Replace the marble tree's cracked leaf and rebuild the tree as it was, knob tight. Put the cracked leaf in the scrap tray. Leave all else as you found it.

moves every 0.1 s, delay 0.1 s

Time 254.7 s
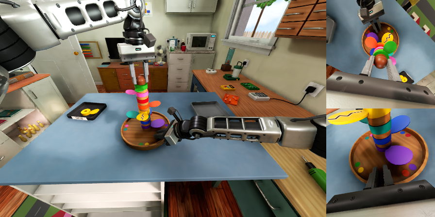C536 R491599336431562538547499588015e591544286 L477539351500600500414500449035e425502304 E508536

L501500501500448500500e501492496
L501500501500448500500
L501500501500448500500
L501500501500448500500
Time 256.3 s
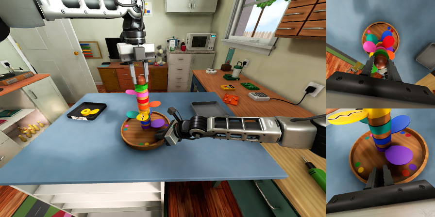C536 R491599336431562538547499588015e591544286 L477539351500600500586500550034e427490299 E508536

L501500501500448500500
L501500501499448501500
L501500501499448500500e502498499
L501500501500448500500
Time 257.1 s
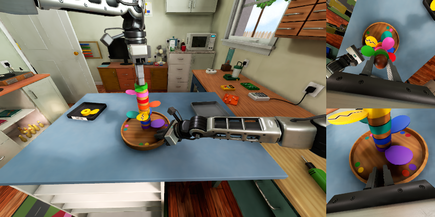C536 R491599336431562538547499588015e591544286 L477539351500600500461500592034e431485295 E508536

L501500501500495500500
hold
hold
hold
L501500501500511500512
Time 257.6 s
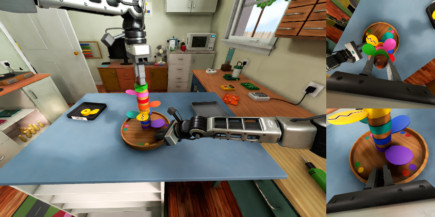C536 R491599336431562538547499588015e591544286 L477539350500600500453500588034e431484295 E508536

L501500501500522500500
L499501501500537500500
L499501501499549500500
L499501501500554500500
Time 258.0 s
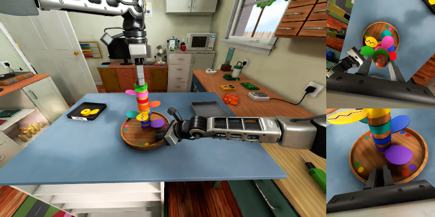C536 R491599336431562538547499588015e591544286 L477539350500600500493500600046e429487297 E508536

L500501501500554500500
L499501501500554500500
L500501502500555500500e497507504
L500501501500555500500
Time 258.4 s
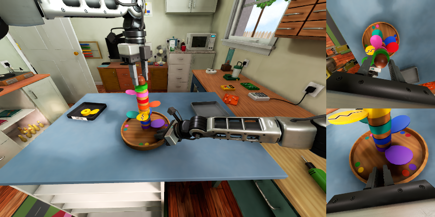C536 R491599336431562538547499588015e591544286 L477539350500600500559500580046e427490299 E508536

L500501501500555500500
L500501501500555500500
L500501502500554500500
L500501501499554500500e499506503
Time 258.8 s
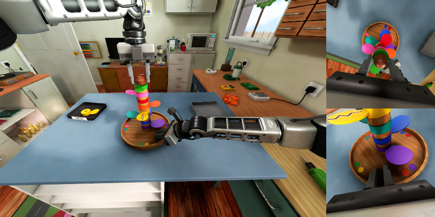C536 R491599336431562538547499588015e591544286 L477539350500600500599500511046e426494300 E508536

L500501501499555500500
L500501501500555500500
L500501501500555499500
L500501501500555499500
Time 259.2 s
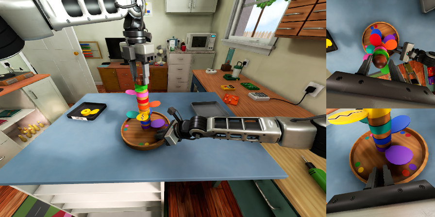C536 R491599336431562538547499588015e591544286 L477539350500600500576500435046e425497302 E508536

L500501501500554500500e500504502
L500501501500554500500
L500501502500555500500
L499501502500555500500
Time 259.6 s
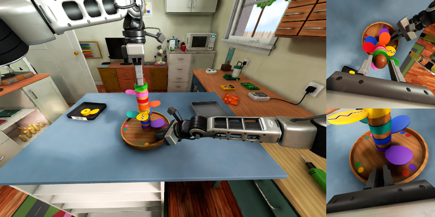C536 R491599336431562538547499588015e591544286 L477539350500600500505500400046e425499303 E508536

L500501501500555500500
L500501501499555500500
L500501501499555500500e501503502
L500501501500554500500
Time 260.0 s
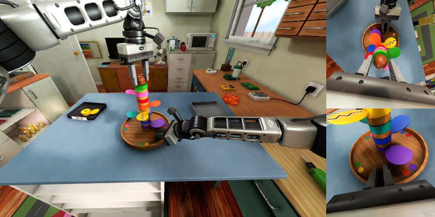C536 R491599336431562538547499588015e591544286 L477539350500600500430500429046e424502305 E508536

L500501501500554500500
L500501502500555500500
L500500502500553500500
L500501501500542500500
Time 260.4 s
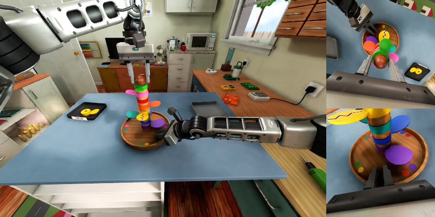C536 R491599336431562538547499588015e591544286 L477539350500600500400500502046e424504305 E508536

L500501501500527500483
L500501501499505500500
L500501501499484500500e500496498
L501501501500464500500
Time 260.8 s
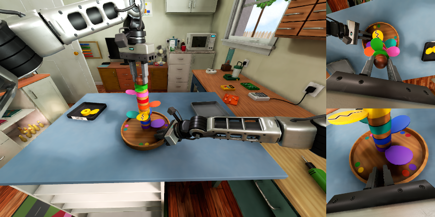C536 R491599336431562538547499588015e591544286 L477539351500600500409500541035e425506306 E508536

L501501501500451500492
L501501501500446500500
L500501501500445500500
L500501501500444500500e500493497
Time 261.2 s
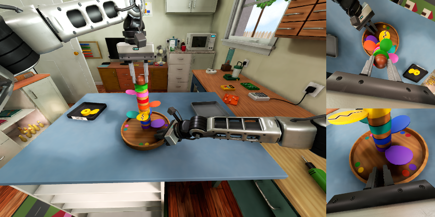C536 R491599337431562538547499588015e591544286 L477539351500600500403500477035e424504305 E508536

L500501501500444500500
L501501501500444500500
L501501501500444500500
L500501501500444500500
